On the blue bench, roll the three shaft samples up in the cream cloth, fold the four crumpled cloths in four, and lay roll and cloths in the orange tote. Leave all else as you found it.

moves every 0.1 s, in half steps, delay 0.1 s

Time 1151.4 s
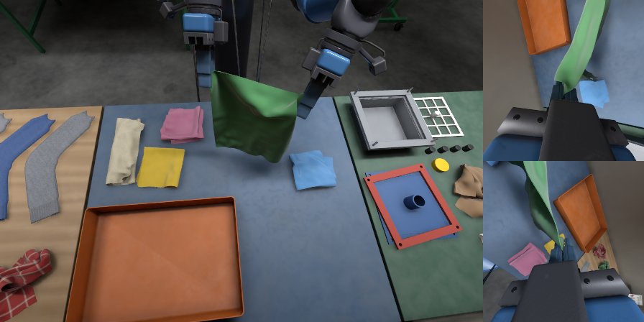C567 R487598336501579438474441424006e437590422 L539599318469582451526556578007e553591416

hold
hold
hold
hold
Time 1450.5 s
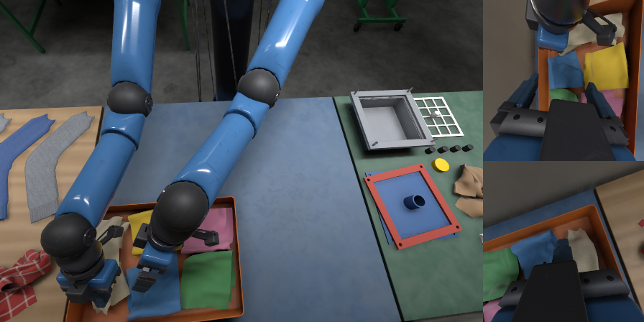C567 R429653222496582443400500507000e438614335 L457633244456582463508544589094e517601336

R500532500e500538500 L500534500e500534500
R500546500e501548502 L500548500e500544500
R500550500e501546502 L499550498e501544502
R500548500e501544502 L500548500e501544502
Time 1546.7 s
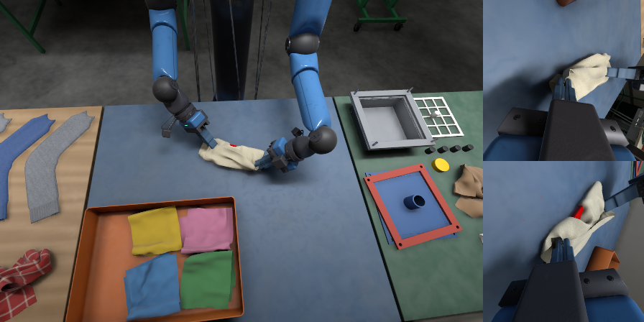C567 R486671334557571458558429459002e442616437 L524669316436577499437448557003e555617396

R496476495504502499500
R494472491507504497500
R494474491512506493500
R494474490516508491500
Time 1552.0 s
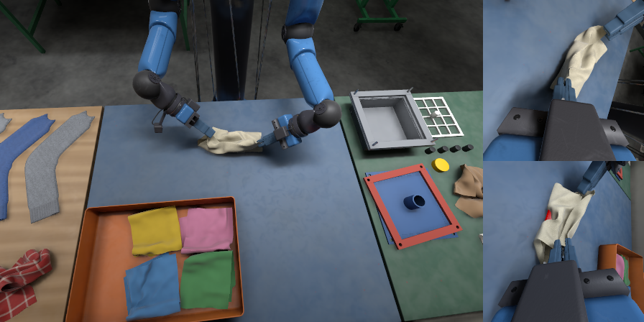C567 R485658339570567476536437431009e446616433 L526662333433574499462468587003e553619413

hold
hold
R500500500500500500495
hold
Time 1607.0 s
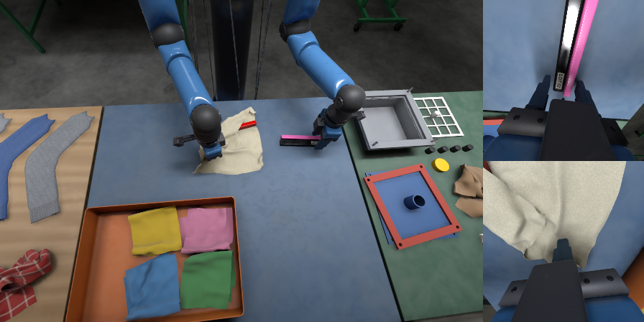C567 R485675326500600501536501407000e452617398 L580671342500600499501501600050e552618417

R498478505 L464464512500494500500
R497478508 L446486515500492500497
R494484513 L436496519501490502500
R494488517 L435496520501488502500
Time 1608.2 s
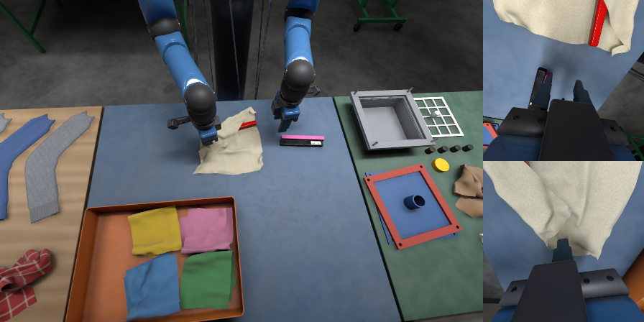C567 R481668336500600500536500407000e448618407 L543663354501600500480500598044e556617431

R494504522 L436496519500488500500
R497508519 L436498519500490500500
R497516514 L436508513499494503497
R497520510 L440518507499496503496
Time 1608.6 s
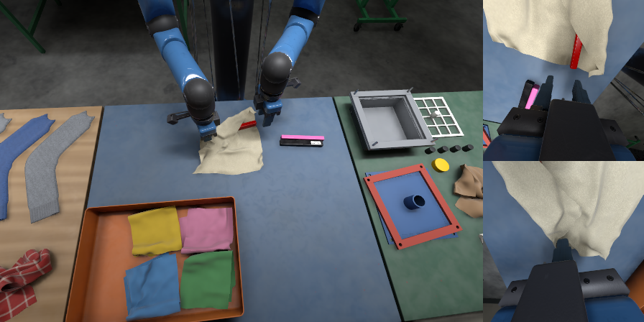C567 R480669340500600500536500407000e447619412 L529662358501600500473501596037e560617430

R500516506 L453518502501498502500
R501508504 L470514499
R501504502 L485508500
hold
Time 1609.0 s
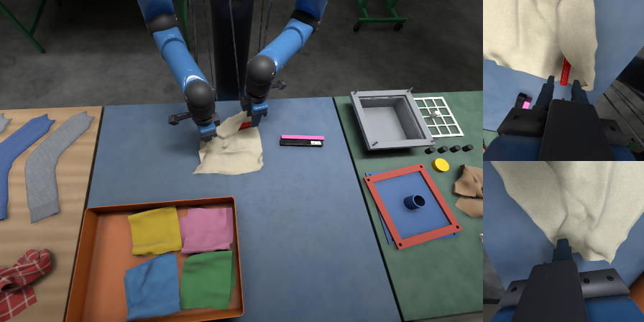C567 R480672342500600500536500407000e446619413 L520666358501600500472500596036e561617426

L500498500
hold
hold
hold
R500506500 L500504500
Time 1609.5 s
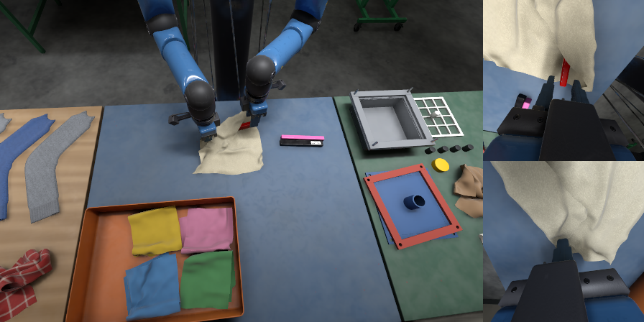C567 R480672342500600500536500407000e446619413 L520666358500600500472500596036e561617426

R500510500 L500508500500500500497
R499510503 L500512500
R500508500 L500516500
R500506500 L500518500
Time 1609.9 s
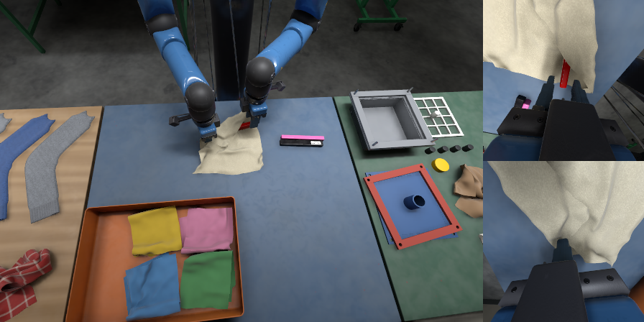C567 R480674342500600501536501407000e446619413 L520668358500600500472500596036e561617426

R500504500 L499518498500500500497
R500506500 L499518498
R500506500 L499516498
L500512500
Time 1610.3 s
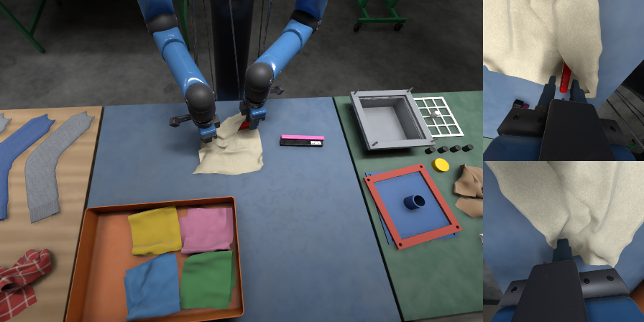C567 R480675342500600500536500407000e446619413 L520672358500600500472500596031e561617426

L500510500
hold
hold
hold
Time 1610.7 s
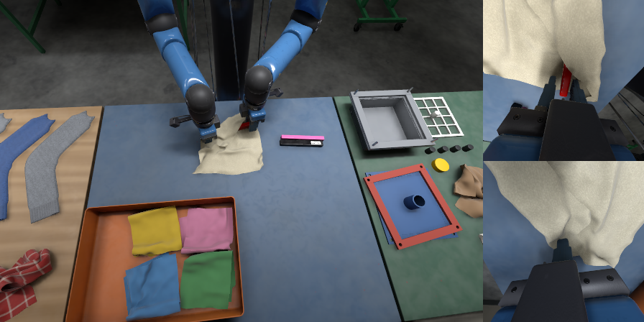C567 R480675342500600500536500407000e446619413 L520674358500600500472500596031e561617426

L500500500500500500495
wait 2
R500502500 L500498500500500500495
hold
L500500500500500500497
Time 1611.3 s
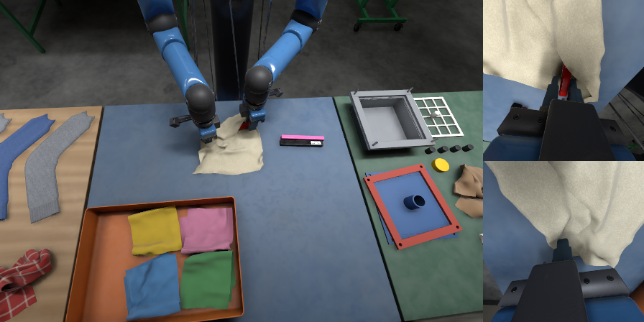C567 R480675342500600500536500407000e446619413 L520674358500600500472500596022e561617426

L500500500500500500495
L502500499500500500495
hold
L500500500500500500495
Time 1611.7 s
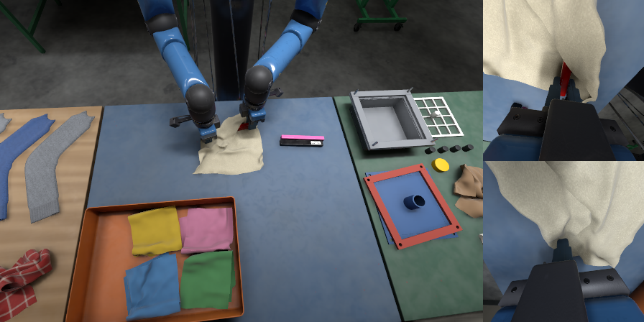C567 R480675342500600500536500407000e446619413 L520674358500600500472500596016e561617426

hold
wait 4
L504498500
L512498504
L520498507
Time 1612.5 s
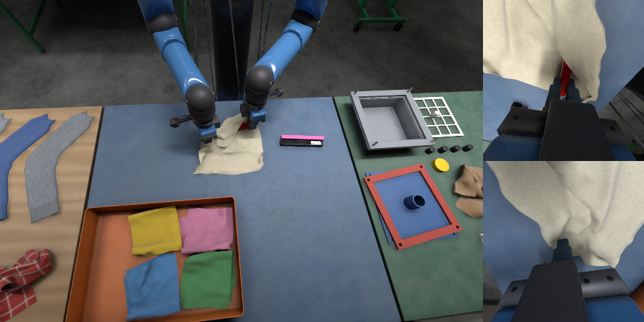C567 R480675342500600500536500407000e446619413 L520674358500600500472500596015e561617426

L525496509
L530498510
L530500510
L530500510
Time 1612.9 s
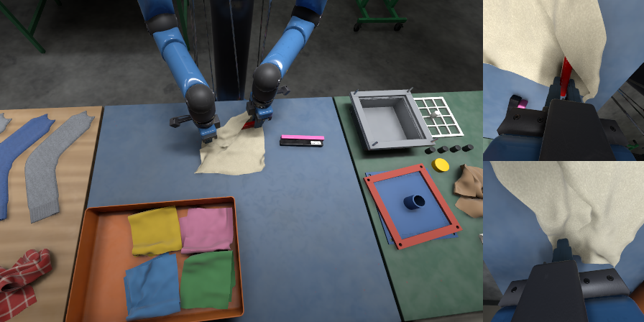C567 R481675342500600500536500407000e446619413 L526673360500600500472500596015e562616431

L530498510
L532498509
R498502501 L532500509
L530500512
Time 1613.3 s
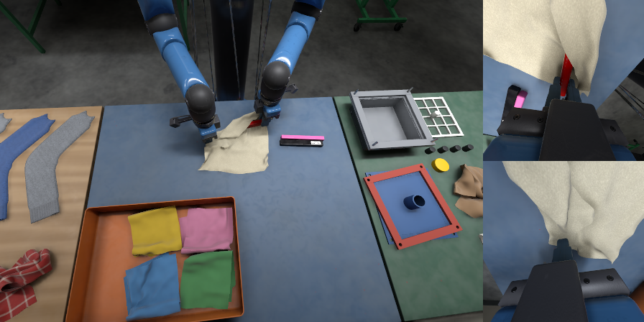C567 R481675342500600501536500407000e446619413 L532673362500600500472500596015e563615435

L530500510
L529498508
L530498510
L530500510
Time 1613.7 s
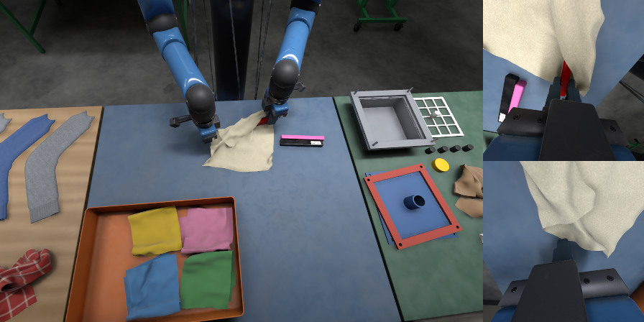C567 R480676342500600501536500407000e446619413 L539673364500600500472500596015e561614440

L530500510
L530498510
L527498509
L522500506
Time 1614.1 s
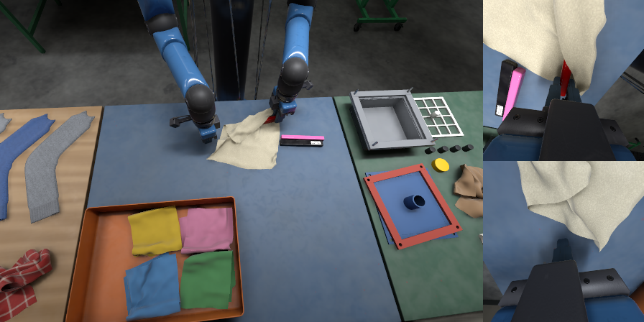C567 R480676342500600501536501407000e446619414 L546673366500600500472500596015e559613445

L515500505
hold
hold
hold
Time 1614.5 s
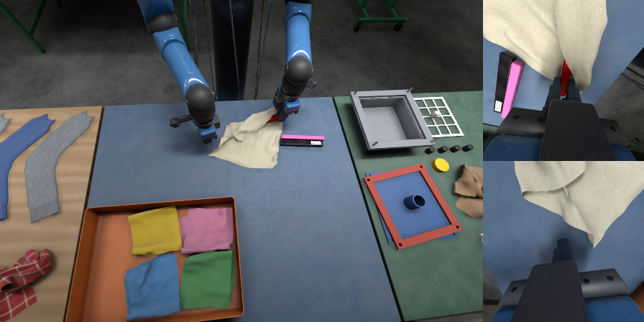C567 R480676342500600500536500407000e446619413 L548673367500600500472500596015e557612446

hold
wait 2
R501494502500494500510
R503488503500488500509
R507480506500480500500
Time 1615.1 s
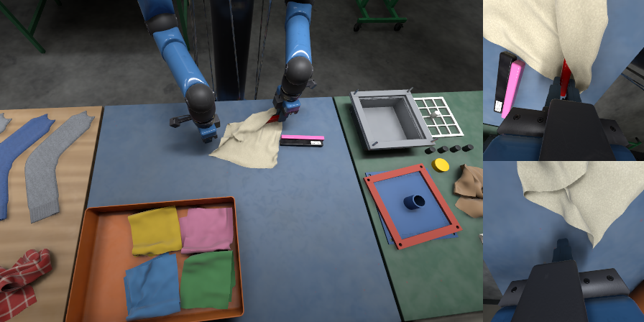C567 R480675342500600500539500408000e446619414 L548673367500600500472500596015e557612446

R509474507500472500514
R514476507500468500500
R517480510500468500513
R520484512500468500500
